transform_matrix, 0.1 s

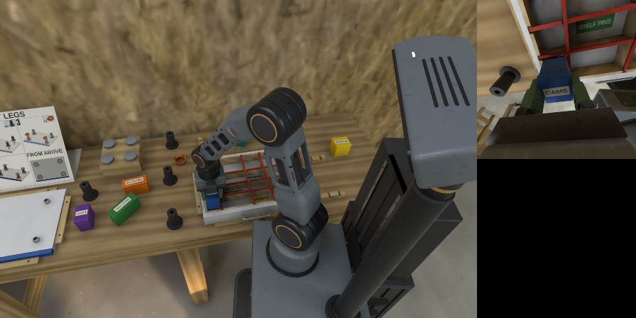R 324 -192 111, 0 1 -100, -97 -25 0, 46. Base. Camera 192 444 957, 4 -69 -73, -100 -5 -1
matrix: 0.248 -0.969 -0.004 0.324 -0.969 -0.248 0.006 -0.192 -0.007 0.002 -1.000 0.111; gripper: 0.046
base: 0.000 0.000 0.000

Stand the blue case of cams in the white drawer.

matrix: 0.248 -0.969 -0.003 0.324 -0.969 -0.248 0.006 -0.192 -0.007 0.002 -1.000 0.100; gripper: 0.038
